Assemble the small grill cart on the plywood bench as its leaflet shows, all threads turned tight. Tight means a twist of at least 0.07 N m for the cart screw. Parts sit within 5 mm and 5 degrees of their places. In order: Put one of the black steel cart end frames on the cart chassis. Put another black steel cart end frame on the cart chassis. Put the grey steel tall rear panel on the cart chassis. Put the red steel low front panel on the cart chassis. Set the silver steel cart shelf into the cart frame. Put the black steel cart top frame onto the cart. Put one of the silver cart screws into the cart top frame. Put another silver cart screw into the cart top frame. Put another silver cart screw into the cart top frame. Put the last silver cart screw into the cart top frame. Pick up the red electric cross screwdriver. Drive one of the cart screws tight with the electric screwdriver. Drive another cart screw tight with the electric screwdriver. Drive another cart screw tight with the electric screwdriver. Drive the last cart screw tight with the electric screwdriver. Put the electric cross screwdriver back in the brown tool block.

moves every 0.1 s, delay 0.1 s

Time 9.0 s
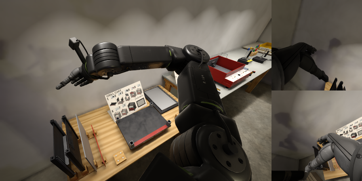C538 R436555330416543466485541590081t513490603i518589604m503590605r489590602l476588586e546541346 L372571237504536593594531484080t513510603i518411604m503411605r489410602l476412586e435622174 E451539

R474497438433489504500e471528506
R475485442424491504500e471535504
R475472452416494503500e473542503
R476461468409498502500e474549500
R477454490403501500500e474558495
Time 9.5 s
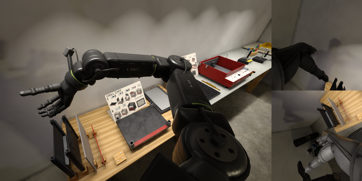C538 R425550304423483439473596507081t513490603i518589604m503590605r489590602l476588586e533556349 L372571237504536593594531484080t513510603i518411604m503411605r489410602l476412586e435622174 E451539

R479451516398503500500e478564490
R483453543395505502500e483570484
R493461569396509506500e488576476
R508474589402514509500e495581468
R527493601412520510500e502583459
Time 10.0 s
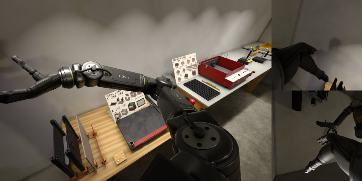C538 R417531313422438499471538412081t513490603i518589604m503590605r489590602l476588586e527575345 L372571237504536593594531484080t513510603i518411604m503411605r489410602l476412586e435622174 E451539

R545516605422525508500e510582450
R560543602431527501500e517577442
R572570593438526493500e525571435
R581597581441522485500e534561432
R585618565442515479500e543548432
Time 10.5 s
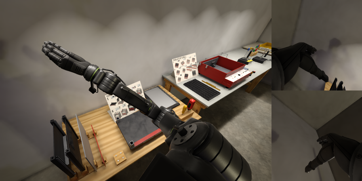C538 R433539355438476575445444438081t513490603i518589604m503590605r489590602l476588586e533605328 L372570237504536593594531484080t513510603i518411604m503411605r489410602l476412586e435622174 E451539

R586628546443507477500e550533439
R583625527443500479500e553518449
R579613512445496483500e553505461
R574594501448494488500e551495471
R570574494452494492500
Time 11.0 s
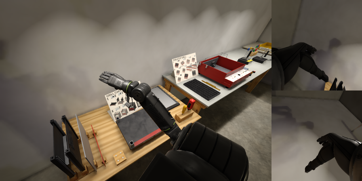C538 R465588375450553569423437493081t513490603i518589604m503590605r489590602l476588586e553617306 L372570237504535593594531484080t513510603i518411604m503411605r489410602l476412586e435622174 E451539

R564555490456495496500
R558538488461495498500e539481491
R551524488466496500500e534480494
R544514488472496501500e530480497
R536507490477497502500e524483497
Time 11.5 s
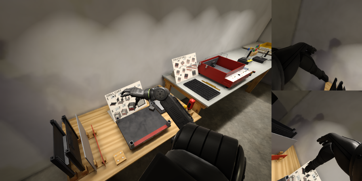C538 R490612370451584523419446522081t513490603i518589604m503590605r489590602l476588586e569612299 L372570237504536593594531484080t513510603i518411604m503411605r489410602l476412586e435622174 E451539

R528502491482498502500e519487498
R520500493487499502500e513490499
R513499496492499501500
R507499497
hold
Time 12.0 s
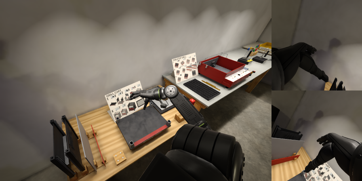C538 R501614366448585501419451532081t513490603i518589604m503590605r489590602l476588586e576607298 L372570237504536593594531484080t513510603i518411604m503411605r489410602l476412586e434622174 E451539

hold
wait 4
R501498498
hold
hold
hold
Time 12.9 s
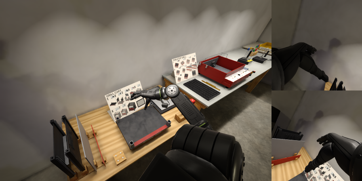C538 R502614366448585499419451532081t513490603i518589604m503590605r489590602l476588586e577606298 L372570237504536593594531484080t513510603i518411604m503411605r489410602l476412586e434622174 E451539

hold
B500498499
B499491497
B498482494
B498472491
B497463487
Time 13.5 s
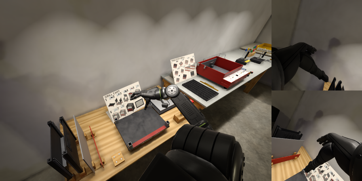C538 R502613366448586500419451532081t513490603i518589604m503590605r489590602l476588586e577606299 L372571237504535594594531484080t513510603i518411604m503411605r489410602l476412586e435622175 E451539

R504502503 B496455484
B495449482
B495444481
B495440479
B494436478
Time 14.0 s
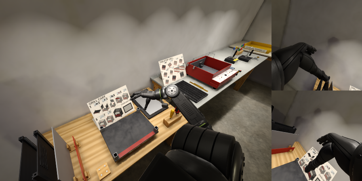C538 R502614366448586499419451532081t513490603i518589604m503590605r489590602l476588586e575606296 L372571237504535593594531484080t513510603i518411604m503411605r489410602l476412586e433622172 E451539

B494434478
B493434478
B494435477
B494438478
B495442480
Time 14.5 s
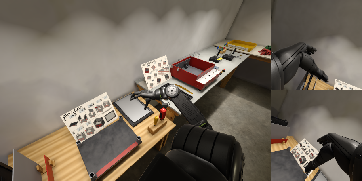C539 R502614366448585499419451532081t513490603i518589604m503590605r489590602l476588586e574606295 L372570237504536593594531484080t513510603i518411604m503411605r489410602l476412586e432622171 E451539

B495447482
B496452483
B496459486
B497468489
B498477492
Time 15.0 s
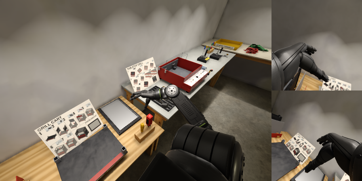C539 R501614365448585499419451533081t513490603i518589604m503590605r489590602l476588586e576606297 L371570237504536593594531484080t513510603i518411604m503411605r489410602l476412586e434622173 E451539

B499486495
hold
hold
hold
hold
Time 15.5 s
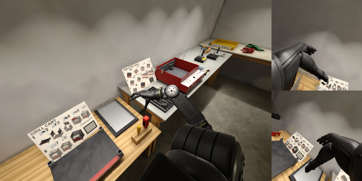C538 R501614366448586499419451532081t513490603i518589604m503590605r489590602l476588586e577606298 L371571237504536593594531484080t513510603i518411604m503411605r489410602l476412586e434622174 E451539

hold
hold
L498501499500499499500
L486508497500495496500
L467519495499489491500
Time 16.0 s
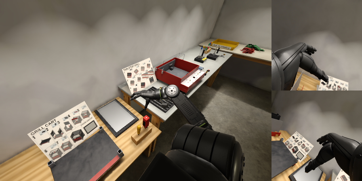C538 R502614366448585499419451532081t513490603i518589604m503590605r489590602l476588586e577606298 L371571237503536593594530485080t513510603i518411604m503411605r489410602l476412586e434622174 E451539

L446534494498481485500
L428551493496473480500
L418569492493467476500
L415583491490462475500e486499532
L421592490486461475500e485497533
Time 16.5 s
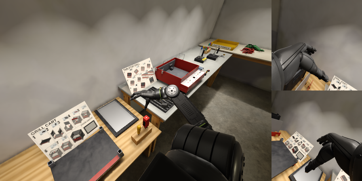C538 R502614366448585499419451532081t513490603i518589604m503590605r489590602l476588586e577606298 L347588235485541590599508513080t513510603i518411604m503410605r489410602l476412586e431622180 E451539

L432593490482461478500e484496534
L446588491479464482500e485495534
L460576493477469487500e486494533
L472561495478475492500e488493529
L481544497481481496500e491494524
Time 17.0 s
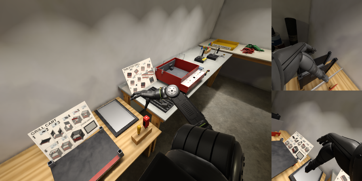C538 R502614366448586499419451532081t513490603i518589604m503590605r489590602l476588586e577606298 L322623231462567564581492558080t513510603i518411604m503410605r489410602l476412586e426621192 E451539

L489529498485487498500
L494516498
hold
hold
L500501499
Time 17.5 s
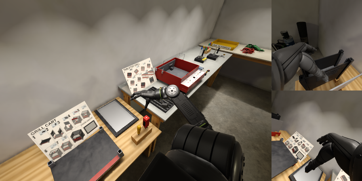C538 R502614366448585499419451532081t513490603i518589604m503590605r489590602l476588586e577606297 L318633230456577546572500569080t513510603i518411604m503410605r489410602l476412586e423619199 E451539

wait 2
E502500
E517502
E544506
E578511
E610515
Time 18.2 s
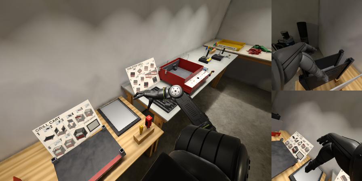C539 R510614366448585502421451537081t513490603i518589604m503590605r489590602l476588586e581606293 L318633240458577549576500565080t513510603i518411604m503410605r489410602l476412586e421619203 E455539

E636518
E651520
E656521
E649520
E630518
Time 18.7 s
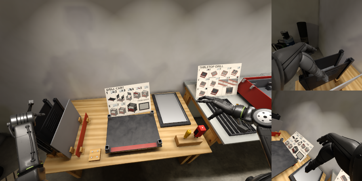C545 R600612322464585537468451581081t513490603i518589604m503590605r489590602l476588586e602604220 L375631363503577564600500495080t513510603i518411604m503410605r489410602l476412586e424617265 E498545

E602514
E566509
hold
hold
hold
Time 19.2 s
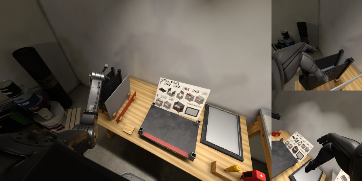C548 R629611272483585549505451587081t513490603i518589604m503590605r489590602l476588586e588603179 L441630403530577557589500454080t513510603i518411604m503410605r489410602l476412586e445616294 E523549

hold
hold
hold
L502509504t500499500i500501500m500501500r500501500l500501500
L504520509t500494501i500506501m500507500r500507500l500505503
L507532513t500489501i500512501m500512500r500512500l500508504
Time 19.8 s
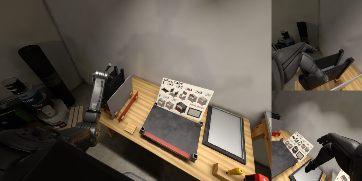C548 R629611270484585549506451587081t513490603i518589604m503590605r489590602l476588586e587603177 L444631405531577556588500452080t513510603i518412604m503411605r489411602l477413586e447616295 E524549

L507539514t500485501i500514501m500512500r500512500
L505539510t500487500i500512500m500512500r500512500l501507503
L502534505t500488500i500511500m500512500r500512500l500508502
L500522501t500488500i500511500m500512500r500512500l500512502
Lt500487500i500512500m500512500r500512500l500515501
